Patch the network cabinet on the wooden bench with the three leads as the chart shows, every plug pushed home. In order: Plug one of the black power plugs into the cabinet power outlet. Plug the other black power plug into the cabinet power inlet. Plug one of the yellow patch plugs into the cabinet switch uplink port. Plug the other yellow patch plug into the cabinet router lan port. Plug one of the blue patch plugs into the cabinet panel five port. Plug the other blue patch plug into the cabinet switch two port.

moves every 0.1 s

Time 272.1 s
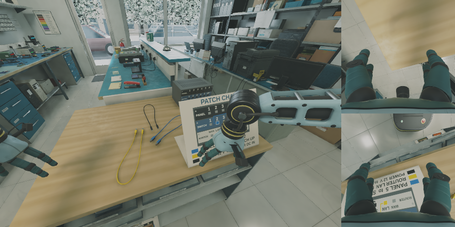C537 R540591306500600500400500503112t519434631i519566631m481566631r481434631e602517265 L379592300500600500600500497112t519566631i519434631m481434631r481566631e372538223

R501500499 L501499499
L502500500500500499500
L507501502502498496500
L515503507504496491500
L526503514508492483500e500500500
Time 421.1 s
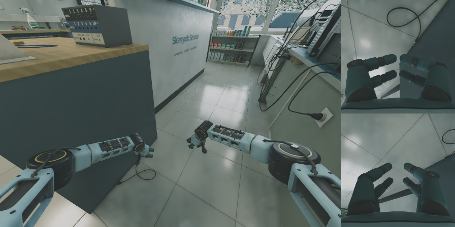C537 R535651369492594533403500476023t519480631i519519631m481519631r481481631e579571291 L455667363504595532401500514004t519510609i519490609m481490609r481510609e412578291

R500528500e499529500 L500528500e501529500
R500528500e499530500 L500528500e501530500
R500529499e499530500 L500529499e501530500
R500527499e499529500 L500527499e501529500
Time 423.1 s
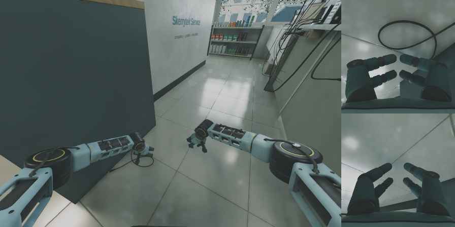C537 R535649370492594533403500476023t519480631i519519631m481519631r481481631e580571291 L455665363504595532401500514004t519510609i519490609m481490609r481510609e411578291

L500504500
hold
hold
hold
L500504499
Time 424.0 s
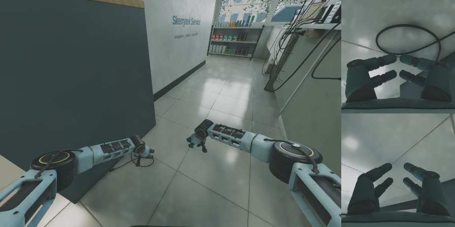C537 R535649370492594533403500476023t519480631i519519631m481519631r481481631e580572291 L456671363505594533401500514004t519510609i519490609m481490609r481510609e413581291

L500525500503500499500
L500522499
L500518499502500500500
hold
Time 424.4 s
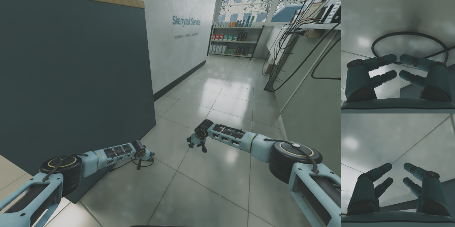C537 R535649370492594533403500476023t519480631i519519631m481519631r481481631e580572291 L455679363505593535401500514004t519510609i519490609m481490609r481510609e416586290

hold
L500501500
hold
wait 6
L500500500
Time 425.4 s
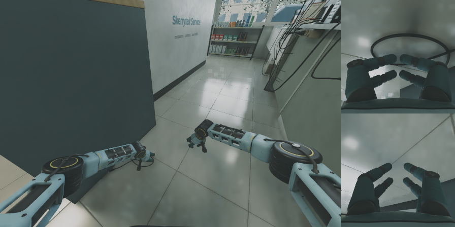C537 R535649370492594533403500476023t519480631i519519631m481519631r481481631e580572291 L456679363505593536401500514004t519510609i519490609m481490609r481510609e417586290

L500501500
L501502500
L500502500
L500502500
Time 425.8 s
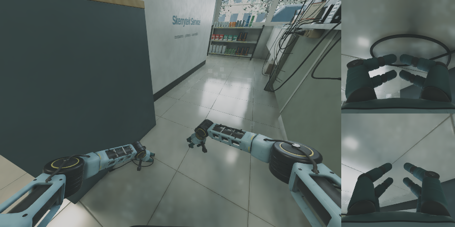C537 R535649370492594533403500476023t519480631i519519631m481519631r481481631e580572291 L456680363505593536401500514004t519510609i519490609m481490609r481510609e418587290

L500502500
L501502500
L500502500
L500502500
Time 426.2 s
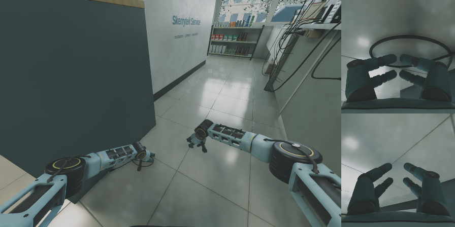C537 R535649370492594533403500476023t519480631i519519631m481519631r481481631e580572291 L456681363505593536401500514004t519510609i519490609m481490609r481510609e418587290

L500503500
hold
L500503499
hold
L500503499
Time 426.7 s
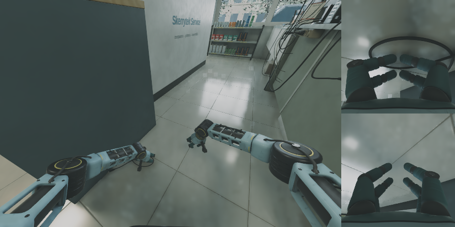C537 R535649370492594533403500476023t519480631i519519631m481519631r481481631e580572291 L456682363505593536401500514004t519510609i519490609m481490609r481510609e419588290

L500499500
L500499499
Lt500500501
hold
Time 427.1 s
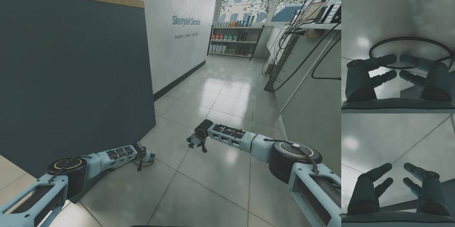C537 R535649370492594533403500476023t519480631i519519631m481519631r481481631e580572291 L456682363505593535401500514004t519510609i519490609m481490609r481510609e419588290

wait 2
L504500498500501500500
L508500496500502500500
L516500493499504500500
L522500490499505500500
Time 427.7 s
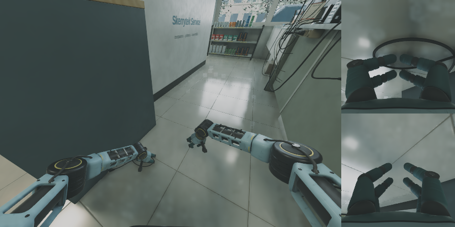C537 R535649370492594533403500476023t519480631i519519631m481519631r481481631e580572291 L458682362506593535401500516004t519510609i519490609m481490609r481510609e419588290

L528499488499506500500
L530499486499507500500
L532499486499508500500
L531499486499508501500
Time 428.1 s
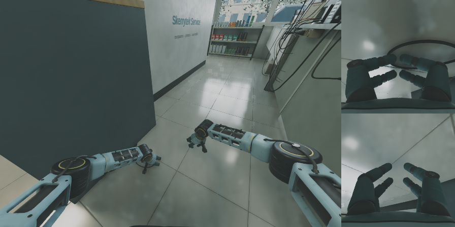C537 R535649370492594533403500476023t519480631i519519631m481519631r481481631e580572291 L467682358508594533403500523004t519510609i519490609m481490609r481510609e422588290

L530499484499508501500
L529499482499507500500
L527500480499507500500
L526500478499507500500
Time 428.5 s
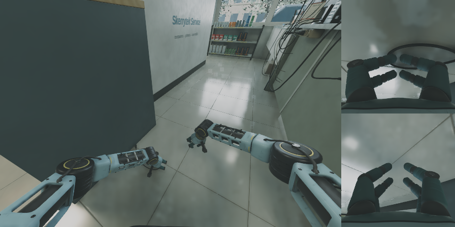C537 R535649370492594533403500476023t519480631i519519631m481519631r481481631e580572291 L477682352510594531405500532004t519510609i519490609m481490609r481510609e424589290

L525500476500508500500
L525499476500508500500e503499501
L525499476500508500500
L525499476500507500500
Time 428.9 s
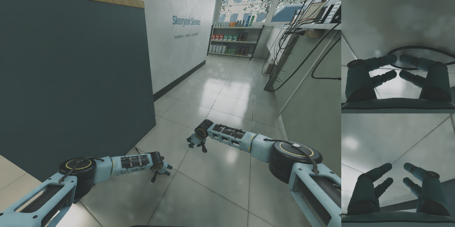C537 R535649370492594533403500476023t519480631i519519631m481519631r481481631e580572291 L486682344513594530408499540004t519510609i519490609m481490609r481510609e425589290

L524500475500507500500
L524500475500508499500
L522500474500508499500
L521500473499508500500
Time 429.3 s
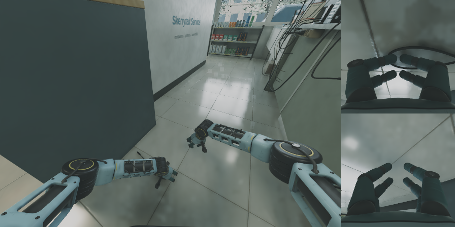C537 R535649370492594533403500476023t519480631i519519631m481519631r481481631e580572291 L493682336516594529412500548003t519510609i519491608m481490609r481510609e427590290

L519500472500508500500i500499501
L518500471500508500500
L518500471500508500500
L518500470500508500500
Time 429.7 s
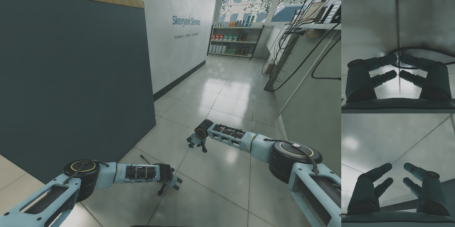C537 R535649370492594533403500476023t519480631i519519631m481519631r481481631e580572291 L499682328518594528416500555003t519510609i519491608m481490609r481510609e427591290

L517500471500508500500i500498502
L516500472500507500500
L513500478500506500500
L510500484e505500501
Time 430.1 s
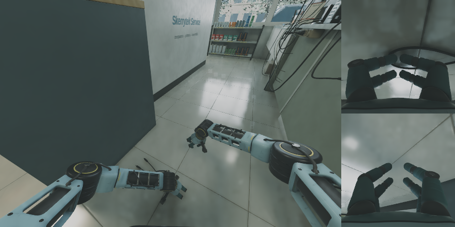C537 R535649370492594533403500476023t519480631i519519631m481519631r481481631e580572291 L505682317520594526422499562003t519510609i519491608m481490609r481510609e429593289

hold
L503500496
hold
Li500497503
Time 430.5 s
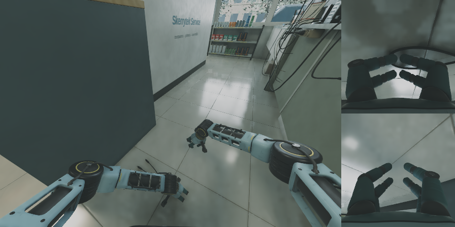C537 R535649370492594533403500476023t519480631i519519631m481519631r481481631e580572291 L506682315520594526423499564003t519510609i519491608m481490609r481510609e430592289

hold
Li500496503
L502500498500501500500
L507500495499503500500
L514500489499505501500
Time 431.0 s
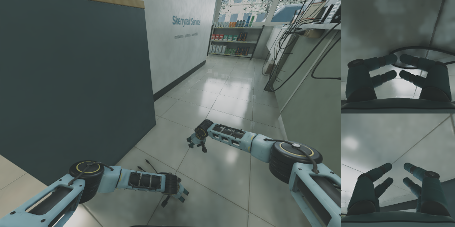C537 R535649370492594533403500476023t519480631i519519631m481519631r481481631e580572291 L508682314521595524424500565003t519510609i519491609m481490609r481510609e430592289

L522500484498507501500i500496503
L527500480498509502500i500496503
L530500479497509502500i500496503
L529500480497509502500
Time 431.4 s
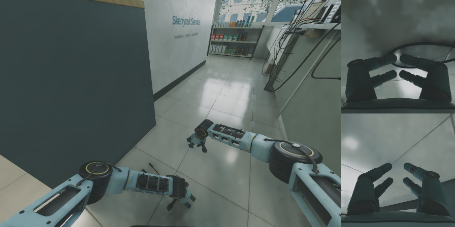C537 R535649370492594533403500476023t519480631i519519631m481519631r481481631e580572291 L516682308521596520431500572004t519510609i519490609m481490609r481510609e437593289

L528500481497509502500
L522498485498507502500
L515495490499505501500
L507488495500502500500
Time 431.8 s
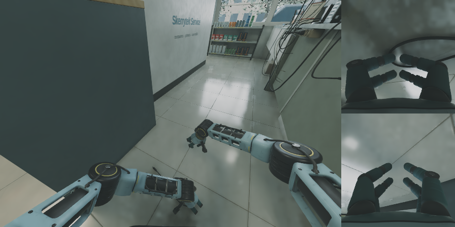C537 R535649370492594533403500476023t519480631i519519631m481519631r481481631e580572291 L523681303520597516437501577006t519510609i519487611m481490609r481510609e444594288

L501477499500500500500i500501499
L494474504500495500500i500502498
L487477510498489500500
L479485515497482500500i500502498
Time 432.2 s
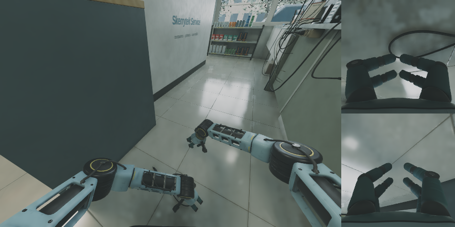C537 R535649370492594533403500476023t519480631i519519631m481519631r481481631e580572291 L521674305519597516432501573005t519510609i519489610m481490609r481510609e441591291

L474491518496478500500
L471495520496476500500e480496502
L469497521495475500500
L469497521495475501500
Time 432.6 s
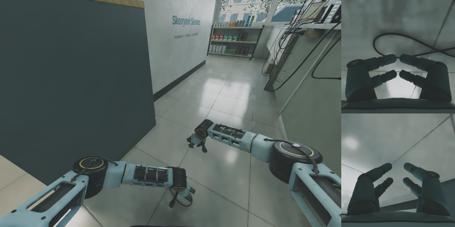C537 R535649370492594533403500476023t519480631i519519631m481519631r481481631e580572291 L511672311515598516414505551004t519510609i519490609m481490609r481510609e434590291

L469496521495475501500
L470496521496475501500
L469496521496475500500
L469497521496475500500
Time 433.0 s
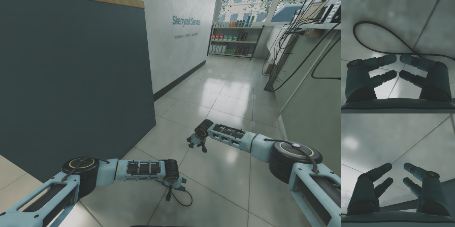C537 R535649370492594533403500476023t519480631i519519631m481519631r481481631e580572291 L501671318510599514403506524004t519510609i519490609m481490609r481510609e428589291

L469497521496475500500
L470497521496475501500
L470496521496475501500
L470496521495475501500
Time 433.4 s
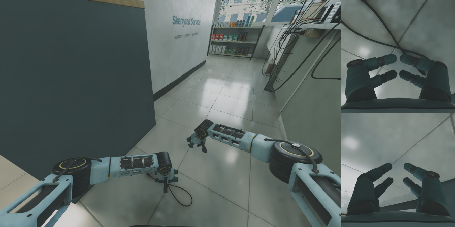C537 R535649370492594533403500476023t519480631i519519631m481519631r481481631e580572291 L491670325506599511400506495004t519510609i519490609m481490609r481510609e423589290

L470496521495475500500
L469497521496475500500
L469497521496475501500e492495500
L469496521496475501500
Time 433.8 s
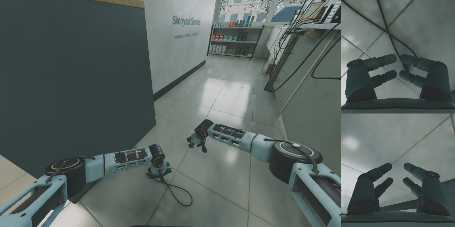C537 R535649370492594533403500476023t519480631i519519631m481519631r481481631e580572291 L481669332503600507406505467004t519510609i519490609m481490609r481510609e419588290

L469496522496475501500
L469496521496475500500
L470496521496476500500
L472496519496478500500
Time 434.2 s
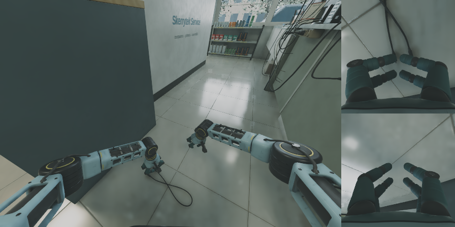C537 R535649370492594533403500476023t519480631i519519631m481519631r481481631e580572291 L470668339501600502419502441004t519510609i519490609m481490609r481510609e417587290

L477497516497481501500
L484498511498487501500
L492499506499493500500
L497499502
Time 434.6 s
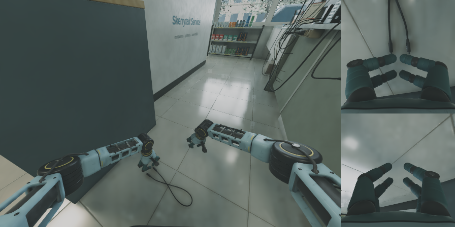C537 R535649370492594533403500476023t519480631i519519631m481519631r481481631e580572291 L465667343501600499429500430004t519510609i519490609m481490609r481510609e417586290

L499499500500499500500
hold
hold
R497500496499498502500 L500500501t500506499i500494500m500494500r500506500
R494501491498496505500 L500501502t500509499i500491500m500491500r500509500
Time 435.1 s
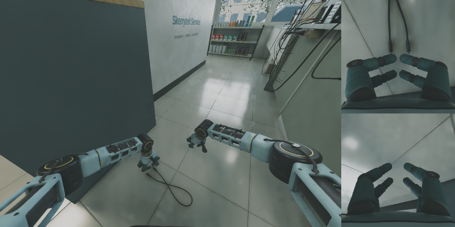C537 R535649369491594533403500476023t519480631i519519631m481519631r481481631e580572291 L465667343501600499429500430006t519511609i519489609m481489609r481511609e417586290

R488503482496493509500 L501502503m500491500r500509500
R484505474494490513500 L501504503t500505500
R479507468493488517500 L501505504
R477508465492486519500 L501505505
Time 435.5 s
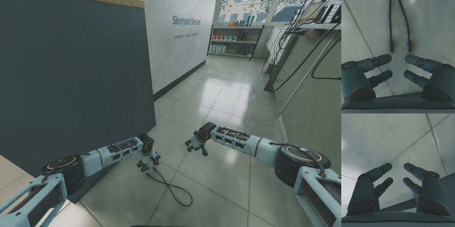C537 R530651362477594526407486467023t519480631i519519631m481519631r481481631e584574288 L465669344501600499429500430022t519519609i519481609m481481609r481519609e418587290

R475508464491486519500 L502505505501499500500
R475508463490485519500 L501505505
R476508463489485519500 L501505505
R475509463489485519500 L501505506
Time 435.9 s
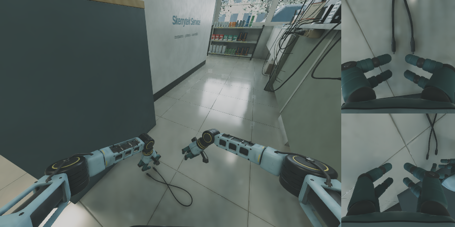C537 R521654350454588511419463455023t519480631i519519631m481519631r481481631e587580284 L466671346501600500430500429022t519519609i519481609m481480609r481520609e421587290

R475509464488485519500 L502505506
R474509464488485518500 L501505505500499501500
R475508465488486518500e486519496 L501505505
R477508466489487516500 L501505505
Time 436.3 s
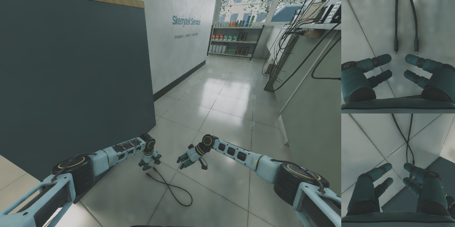C537 R512657338437577490437442449023t519480631i519519631m481519631r481481631e585587282 L466673348500600499430500428022t519519609i519481609m481480609r481520609e424588291

R481506473491489513500 L501504504501500500500
R486504480493492510500 L501502503
hold
hold
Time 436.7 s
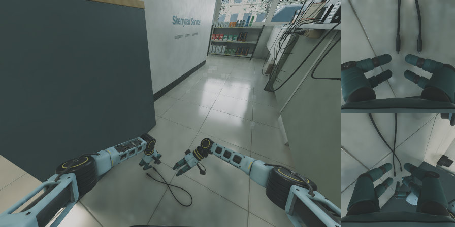C537 R507658330429567477450430449023t519480631i519519631m481519631r481481631e581591282 L466674349500600500430500428022t519519609i519481609m481480609r481520609e426588291

L500500500
R500500499
hold
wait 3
R500500501
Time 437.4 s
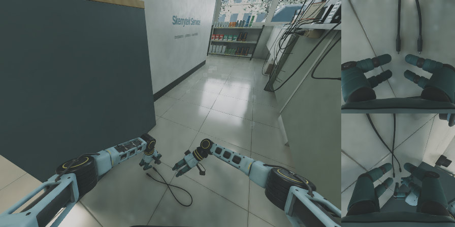C537 R507658329429566476451429449023t519480631i519519631m481519631r481481631e581591281 L467674349500600500430500428022t519519609i519481609m481480609r481520609e426589291

hold
hold
hold
L500504499
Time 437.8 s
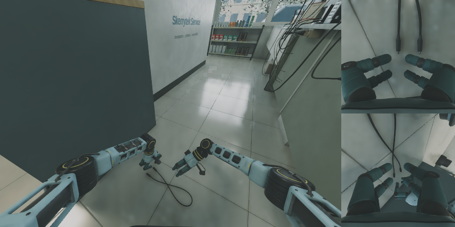C537 R507659330429566476451429449023t519480631i519519631m481519631r481481631e580591282 L467674349500600500430500428022t519519609i519481609m481480609r481520609e426589291

L500509499
L500515499
L500518500
L500518500
